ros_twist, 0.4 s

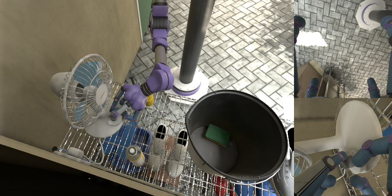R 718 -530 69, 23 -85 -47, 57 51 -64, 15, tips 0 0 179, 35 0 132, 0 34 132, -34 0 132. L 329 363 441, 0 0 -100, 0 -100 0, 195, tips 0 110 179, 110 0 179, 0 -110 179, -110 0 179. Camera 1050 -326 759, -49 -6 -87, 2 100 -8

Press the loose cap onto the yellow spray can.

right_twist: {linear: {x: -0.035, y: 0.155, z: 0.050}, angular: {x: 0.17, y: 0.13, z: 0.25}}
right_gripper: {position: 0.015}
right_thumb: {thumb_x: 0.000, thumb_y: 0.000, thumb_z: 0.000}
right_index: {index_x: 0.000, index_y: 0.000, index_z: 0.000}
right_middle: {middle_x: 0.000, middle_y: 0.000, middle_z: 0.000}
right_ring: {ring_x: 0.000, ring_y: 0.000, ring_z: 0.000}
left_twist: {linear: {x: 0.000, y: 0.000, z: 0.000}, angular: {x: 0.00, y: 0.00, z: 0.00}}
left_gripper: {position: 0.195}
left_thumb: {thumb_x: 0.000, thumb_y: 0.000, thumb_z: 0.000}
left_index: {index_x: 0.000, index_y: 0.000, index_z: 0.000}
left_middle: {middle_x: 0.000, middle_y: 0.000, middle_z: 0.000}
left_ring: {ring_x: 0.000, ring_y: 0.000, ring_z: 0.000}
